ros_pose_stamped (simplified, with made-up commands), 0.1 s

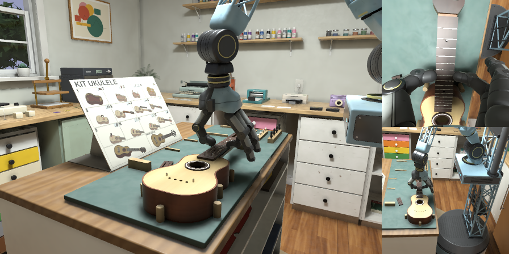R 469 209 84, -2 -15 -99, -100 -1 2, 33, tips 0 -30 158, 30 95 176, 0 26 160, -30 95 176. Base. Camera 197 908 307, 46 -86 -22, -88 -47 1
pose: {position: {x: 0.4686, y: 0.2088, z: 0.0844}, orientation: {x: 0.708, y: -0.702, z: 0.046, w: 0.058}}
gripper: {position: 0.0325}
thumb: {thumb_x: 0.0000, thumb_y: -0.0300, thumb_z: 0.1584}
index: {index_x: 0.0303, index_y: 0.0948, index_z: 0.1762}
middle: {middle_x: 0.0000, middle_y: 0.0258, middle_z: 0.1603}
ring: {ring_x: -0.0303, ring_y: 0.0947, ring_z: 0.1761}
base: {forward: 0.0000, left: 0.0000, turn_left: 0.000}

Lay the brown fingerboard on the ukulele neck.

pose: {position: {x: 0.4689, y: 0.2090, z: 0.0878}, orientation: {x: 0.708, y: -0.702, z: 0.046, w: 0.058}}
gripper: {position: 0.0179}
thumb: {thumb_x: 0.0000, thumb_y: -0.0217, thumb_z: 0.1547}
index: {index_x: 0.0303, index_y: 0.0949, index_z: 0.1762}
middle: {middle_x: 0.0000, middle_y: 0.0132, middle_z: 0.1548}
ring: {ring_x: -0.0303, ring_y: 0.0948, ring_z: 0.1760}
